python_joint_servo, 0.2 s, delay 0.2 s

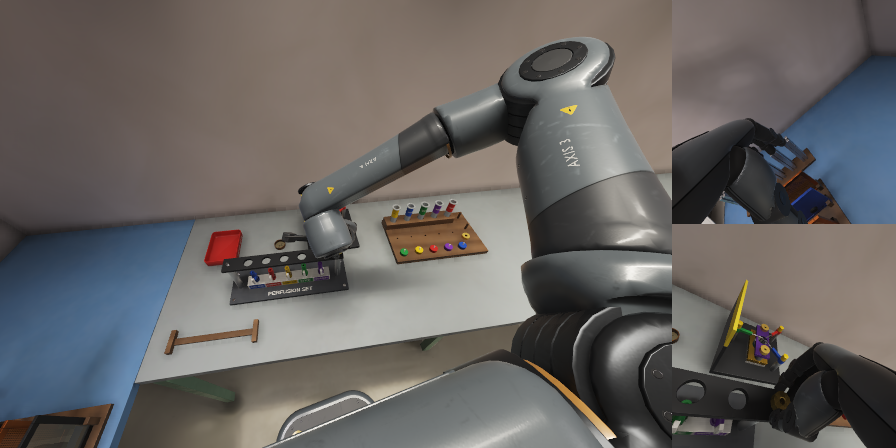R joints 103 55 -112 118 -120 76 -54, 475 -138 145, 2 -3 -100, 83 -56 3, 18, tips 15 29 124, 25 64 125, 6 63 124, -13 41 65. L joints 35 141 -62 111 -91 52 -101, 349 602 287, 0 0 -100, -23 -97 0, 96, tips 17 13 122, 29 -106 123, 6 -107 125, -18 -107 121. Torso joints 658. Base. Head -17 48. Camera 125 -23 651, 64 -20 -74, -30 -95 0
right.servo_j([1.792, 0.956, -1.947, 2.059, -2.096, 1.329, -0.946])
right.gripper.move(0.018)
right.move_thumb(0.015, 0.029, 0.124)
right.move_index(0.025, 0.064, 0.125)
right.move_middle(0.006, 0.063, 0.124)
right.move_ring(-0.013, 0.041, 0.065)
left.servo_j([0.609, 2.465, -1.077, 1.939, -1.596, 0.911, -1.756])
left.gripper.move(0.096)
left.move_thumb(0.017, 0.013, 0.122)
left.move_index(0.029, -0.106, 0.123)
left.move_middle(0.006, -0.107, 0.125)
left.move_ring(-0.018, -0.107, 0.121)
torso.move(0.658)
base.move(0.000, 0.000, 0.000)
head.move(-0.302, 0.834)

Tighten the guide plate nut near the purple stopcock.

right.servo_j([1.654, 0.734, -1.822, 1.636, -1.669, 1.714, -0.432])
right.gripper.move(0.000)
right.move_thumb(0.022, 0.063, 0.110)
right.move_index(0.023, 0.044, 0.118)
right.move_middle(0.006, 0.049, 0.118)
right.move_ring(-0.013, 0.041, 0.061)
left.servo_j([0.606, 2.454, -1.073, 1.928, -1.597, 0.916, -1.758])
base.move(0.000, 0.000, -0.001)
